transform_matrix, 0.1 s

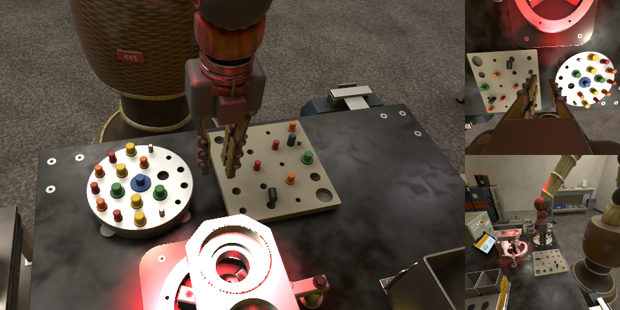R 542 240 82, 0 -1 -100, 35 -94 1, 24. Base. Camera 920 265 547, -65 0 -76, -10 99 8
matrix: 0.937 0.350 0.001 0.542 0.350 -0.937 -0.007 0.240 -0.001 0.007 -1.000 0.082; gripper: 0.024
base: 0.000 0.000 0.000

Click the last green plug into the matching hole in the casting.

matrix: 0.937 0.350 -0.002 0.512 0.350 -0.937 0.000 0.293 -0.002 0.000 -1.000 0.082
